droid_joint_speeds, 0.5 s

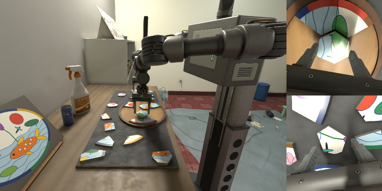R joints 93 78 -122 115 -63 -11 44, 345 -504 57, 0 1 -100, -98 18 0, 76. L joints 84 -18 -109 80 -72 -3 81, 411 -105 58, 0 0 -100, 95 -30 0, 71. Torso joints 869. Camera 596 669 449, -23 -91 -34, -97 23 2

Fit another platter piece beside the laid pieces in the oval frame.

[-0.12, -0.05, -0.02, -0.09, 0.14, -0.03, -0.06, 0.31, -0.05, 0.00, -0.04, -0.04, 0.04, -0.03, -0.04, 0.44, 0.000]
